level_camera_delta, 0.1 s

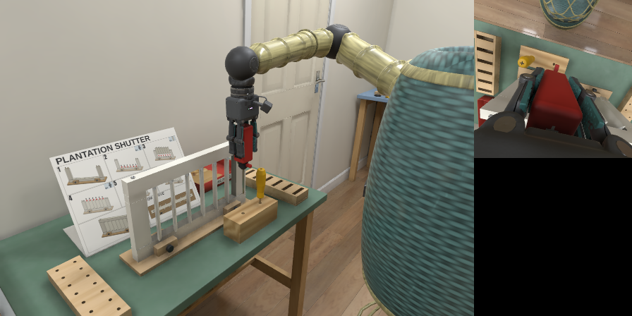R 19 330 870, 3 100 1, -69 3 -72, 42. Base. Camera 623, 0 39 92, 100 0 0

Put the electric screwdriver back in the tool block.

R501540500500500500490 B500500500
